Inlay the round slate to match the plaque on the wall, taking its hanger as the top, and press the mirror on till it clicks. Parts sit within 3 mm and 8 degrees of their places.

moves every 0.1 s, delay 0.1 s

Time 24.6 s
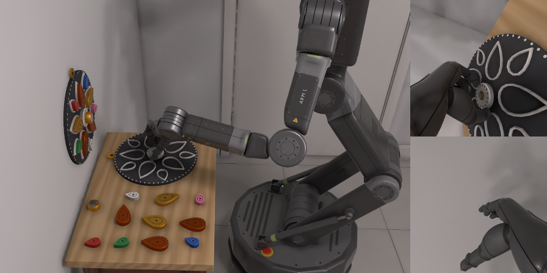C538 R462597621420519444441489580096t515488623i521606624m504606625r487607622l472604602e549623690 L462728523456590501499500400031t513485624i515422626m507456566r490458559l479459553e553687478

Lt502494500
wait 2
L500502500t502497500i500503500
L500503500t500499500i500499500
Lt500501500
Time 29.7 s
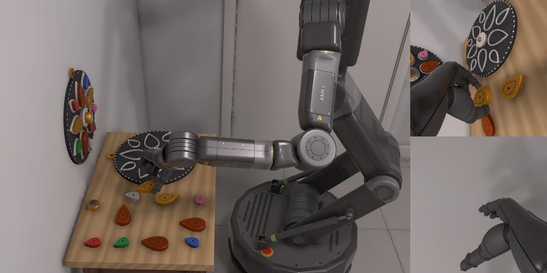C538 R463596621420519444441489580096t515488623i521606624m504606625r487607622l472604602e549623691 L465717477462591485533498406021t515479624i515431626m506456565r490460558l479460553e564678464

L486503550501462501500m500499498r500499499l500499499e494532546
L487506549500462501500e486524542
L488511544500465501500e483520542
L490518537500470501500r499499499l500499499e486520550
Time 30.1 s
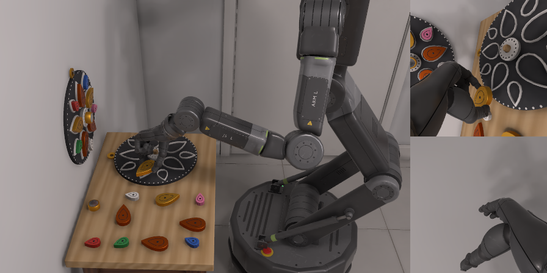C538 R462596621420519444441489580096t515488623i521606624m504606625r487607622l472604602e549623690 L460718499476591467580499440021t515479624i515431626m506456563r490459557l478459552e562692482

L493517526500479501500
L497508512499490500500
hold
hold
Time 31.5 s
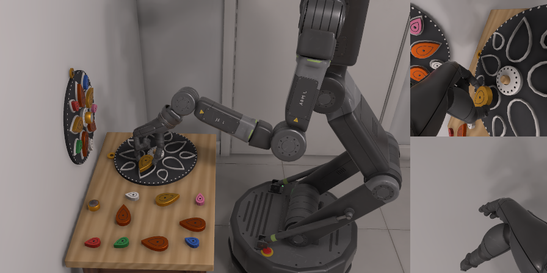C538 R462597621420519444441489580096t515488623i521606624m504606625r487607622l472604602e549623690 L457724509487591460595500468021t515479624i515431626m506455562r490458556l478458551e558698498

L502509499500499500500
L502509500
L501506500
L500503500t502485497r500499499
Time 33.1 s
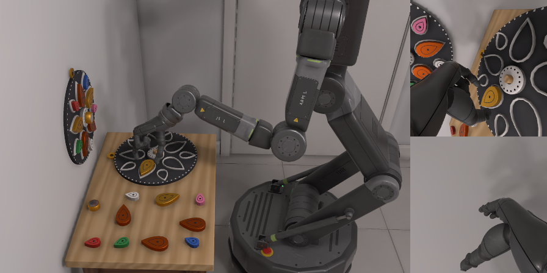C538 R462597621420519444441489580096t515488623i521606624m504606625r487607622l472604602e549623690 L457721508487591460595500470035t515488624i515420626m506456566r490458558l478459552e558698498

L491486459500490499500i500499500m500500506r500501503l501501506
L488492449500487500500r500500502
L487495444500486500500r500500502l500501504
L487498444500486500500m500500501l500500502
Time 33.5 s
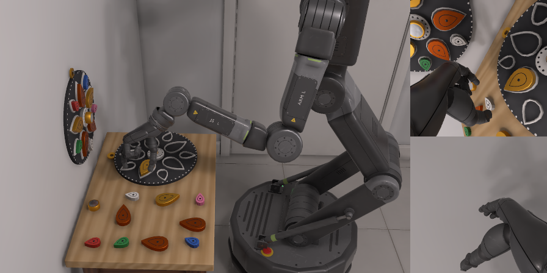C538 R462597621420519444441489580096t515488623i521606624m504606625r487607622l472604602e549623690 L453716489494591459599500486037t515489624i515418626m506457573r490460563l479460558e553695494

L487503445500486500500r500500502l500500501
L488508448500487500500m500500501r500500502
L491514457500489501500
L494517469499492501500
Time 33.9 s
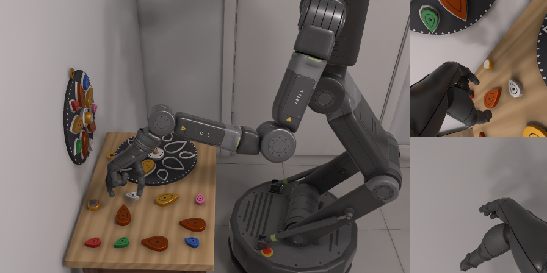C538 R462597621420520444441489580096t515488623i521606624m504606625r487607622l472604602e549623690 L448719466503591459600499506037t515489624i515418626m506457574r490460565l478461559e547691489

L498511485
L500503496
hold
hold
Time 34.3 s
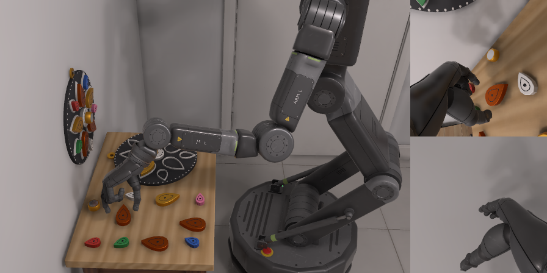C538 R462597621420520444441489580096t515488623i521606624m504606625r487607622l472604602e549623690 L447724459505591459599500511037t515489624i515418626m506457574r490460566l478461559e545690488

L501498502
hold
L501498501500499500500
L501498502
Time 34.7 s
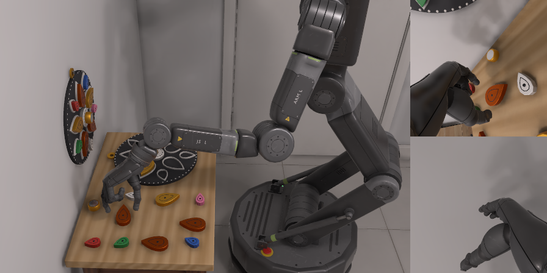C538 R462597621420520444441489580096t515488623i521606624m504606625r487607622l472604602e549623690 L447723460505591459599500511037t515489624i515418626m506457574r490460566l478461559e545690488

L500498502500500500500
L500498501
L501498500
hold
L501503500t500495500i500505500
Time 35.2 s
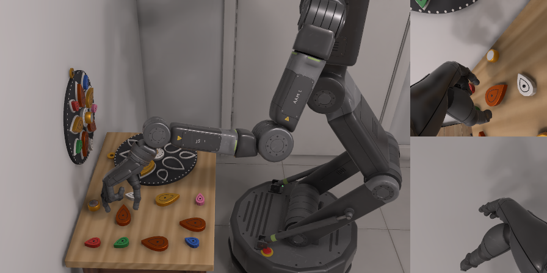C538 R462597621420520444441489580096t515488623i521606624m504606625r487607622l472604602e549623690 L447723460505591459599500512037t515489624i515418626m506457574r490460566l478461559e545690488

L501512499
L501517499i500505500
L501514500t500496500i500505500
L501508500t500496500i500506500
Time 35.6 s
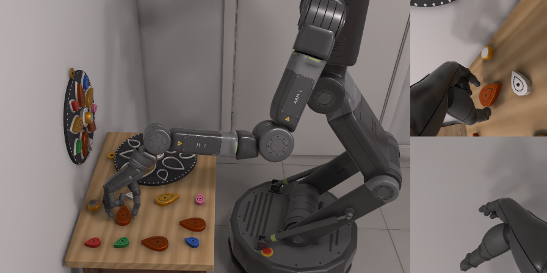C538 R462597621420520444441489580096t515488623i521606624m504606625r487607622l472604602e549623690 L447729459505591459599500512030t515485624i515423626m506457574r490460566l478461559e545691489

L501504500i500506500
Lt500496500i500506500
Lt500496500i500506500
Lt500499500i500501500
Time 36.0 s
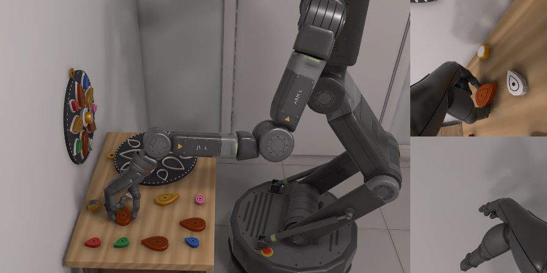C538 R462597621420520444441489580096t515488623i521606624m504606625r487607622l472604602e549623690 L447731459505591459599500512023t515481625i515429626m506457574r490460566l478461559e545691489

Lt500495499i501506498m500500499
L501497501t500490498i501511497m500500497r500500497l501500498
L501493501t501485497i502515496
L501487501m500500497r500500497l501499497
L500478501t501485497i502514497m500500497r500500497
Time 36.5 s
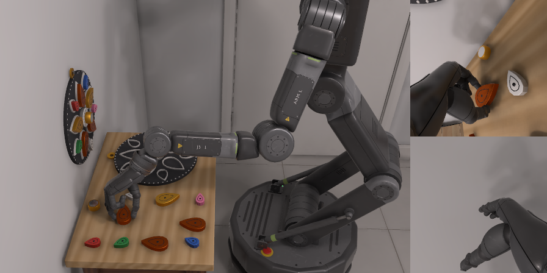C538 R462597621420520444441489580096t515488623i521606624m504606625r487607622l472604602e549623690 L447730459505591459599500512021t515480624i515431625m506457572r490460564l479461558e545691489

L503473505500505500500m500500497l501500498
L508472513500515500500m500500497r500500497l500500498
L515477522500526500500
L520486530500536500500m500500497r500499497l500500498
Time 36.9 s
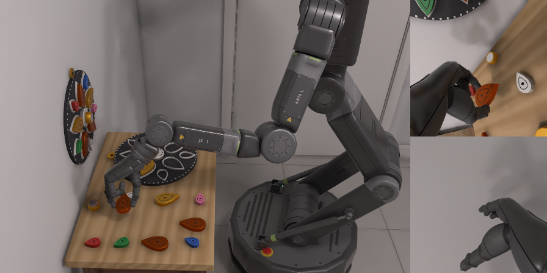C538 R462597621420520444441489580096t515488623i521606624m504606625r487607622l472604602e549623690 L448720462501591458600500502021t515479624i515431625m506457568r490460561l479460555e547690486

L523492534500542500500
L523495535501544500500m500500497r500499497l500499498e527484466
L522496535501544500500e520480469
L521497534501544500500e512478472
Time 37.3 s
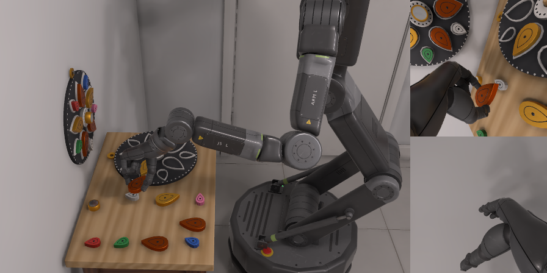C538 R463597621420519444441489580096t515488623i521606624m504606625r487607622l472604602e549623690 L456716476477591465584500446021t515479624i515431625m506457565r490459558l479460553e561685472

L521498534500545500500m500499498r500499499l500499498e504479477
L521500534500545500500e496484484
L520501534501544499500e488488490
L520503534501544499500e482491495
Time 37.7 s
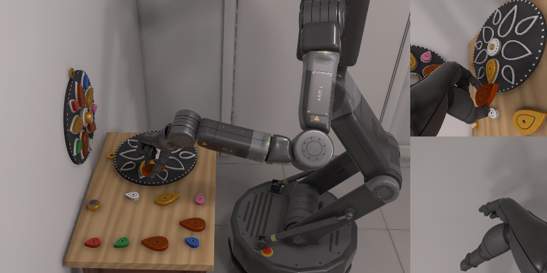C538 R463597621420519444441489580096t515488623i521606624m504606625r487607622l472604602e549623690 L464715491460591485533499406021t515479624i515431625m506456563r490458556l478458551e563677462

L519506533501545500500e477494501
L519513533501545500500
L516517530500539499500
L512516523500529499500
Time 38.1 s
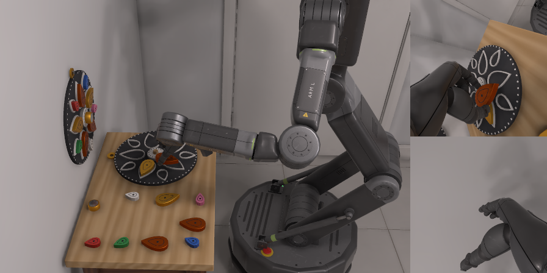C538 R462596621420519444441489580096t515488623i521606624m504606625r487607622l472604602e549623690 L472719507460591514467500406021t515479624i515431625m506456563r490458556l478458551e554674462

L508511514500519500500
L504505507
hold
hold
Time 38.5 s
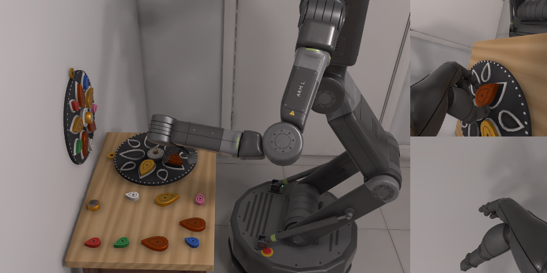C538 R462597621420520444441489580096t515488623i521606624m504606625r487607622l472604602e549623690 L476724514466591525440499420021t515479624i515431625m506456563r490458556l478458551e548676466

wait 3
L501499500
hold
L501499500
Lt502486497m500499500r499499500
hold
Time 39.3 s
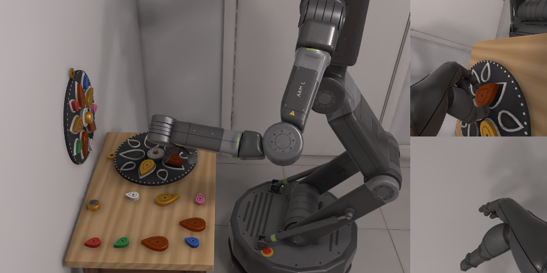C538 R462597621420519444441489580096t515488623i521606624m504606625r487607622l472604602e549623690 L476724514467591525440500420021t515479624i515431625m506456563r490458556l478458551e548676466

L500500500
L500504501
L500508502500501500500
L500508502
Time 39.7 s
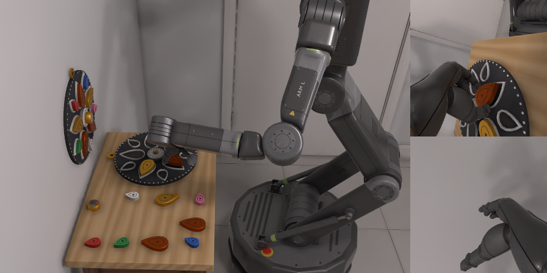C538 R462597621420520444441489580096t515488623i521606624m504606625r487607622l472604602e549623690 L476725514467591524440500420022t516479624i515431625m506455563r490457556l478458550e548676466

L500506501
hold
L501500500
hold
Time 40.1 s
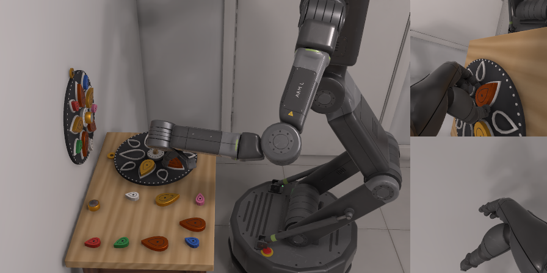C538 R462597621420520444441489580096t515488623i521606624m504606625r487607622l472604602e549623690 L475728514467591525440500420022t516479624i515431625m506455563r490457556l478458550e547677468

hold
Lt501489498i501511497
L501500501t500496499i500504499
Lt500501500i500499500
Lt500501500
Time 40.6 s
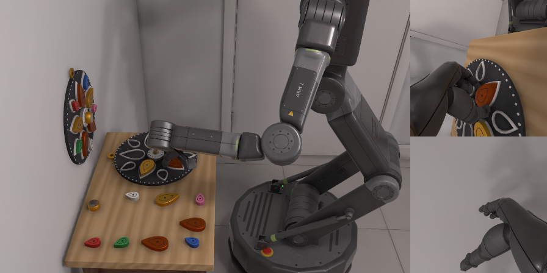C538 R462597621420519444441489580096t515488623i521606624m504606625r487607622l472604602e549623690 L476729514467591525440500420022t516480624i515430625m506455563r490457556l478458550e547677467

L500497500t500502500i500498500
L500493500t500502500i500498500
L500483501t500505500i500493500m500501502r500501501l500501501
L501475499500499500500t500508500i500490500m500501505r500502504l501503503
